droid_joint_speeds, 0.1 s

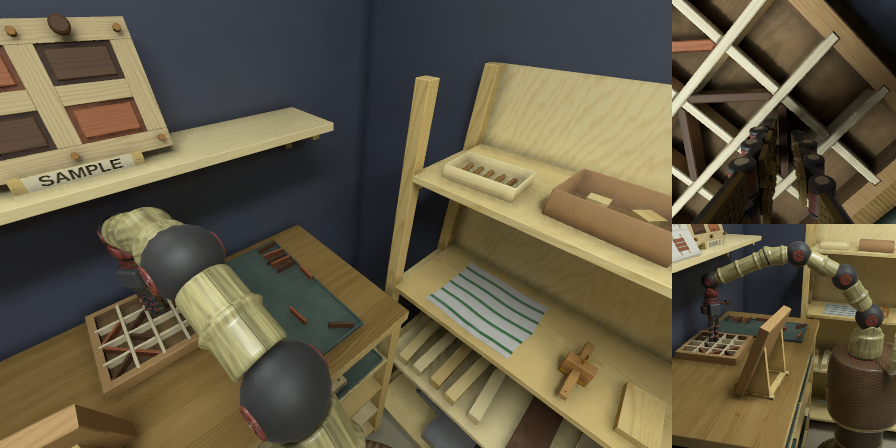R joints 12 36 19 59 0 65 -37, 753 -156 49, 0 0 -100, 41 -91 0, 14. Torso joints 123. Base. Camera 22 112 771, 38 -71 -59, -88 -48 1

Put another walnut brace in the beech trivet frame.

[0.00, -0.01, 0.00, 0.01, 0.00, 0.00, 0.00, 0.83, 0.000, 0.000, 0.000, 0.00]
